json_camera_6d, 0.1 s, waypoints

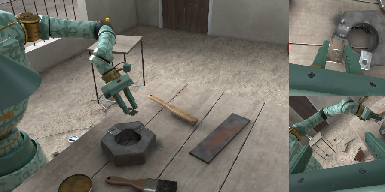R -429 -37 774, 58 -32 75, 75 58 -33, 110. L -51 46 1015, 50 86 6, -65 43 -62, 32. Camera 1447, -6 -85 -52
{"right": {"position": [-0.429, -0.037, 0.774], "rotation": [0.330, -0.747, -0.577, 0.745, 0.581, -0.326], "gripper": 0.110}, "left": {"position": [-0.051, 0.046, 1.015], "rotation": [0.566, -0.270, -0.779, -0.655, 0.427, -0.624], "gripper": 0.032}}

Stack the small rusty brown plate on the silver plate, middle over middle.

{"right": {"position": [-0.430, -0.037, 0.774], "rotation": [0.330, -0.747, -0.577, 0.745, 0.581, -0.327], "gripper": 0.110}, "left": {"position": [-0.078, 0.057, 1.000], "rotation": [0.550, -0.260, -0.794, -0.677, 0.418, -0.606], "gripper": 0.019}}
